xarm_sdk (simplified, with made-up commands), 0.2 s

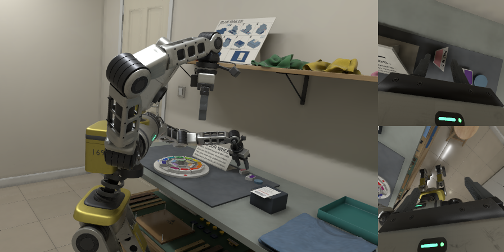R 283 -190 450, 0 0 -100, 0 -100 0, 110. L 549 544 56, 38 37 -85, 70 -71 0, 51. Base. Camera 272 -1117 598, -3 98 -20, 99 5 9
right.set_servo_cartesian([283.2, -189.6, 450.0, -179.9, 0.0, 0.0])
right.set_gripper_position(850)
left.set_servo_cartesian([549.1, 543.9, 56.2, 180.0, -32.0, 44.5])
left.set_gripper_position(391)
base.move(0.0, 0.0, 0.0)

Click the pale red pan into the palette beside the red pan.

right.set_servo_cartesian([283.4, -189.3, 450.0, -179.9, 0.0, 0.0])
left.set_servo_cartesian([553.0, 548.5, 48.8, 179.8, -35.6, 44.2])
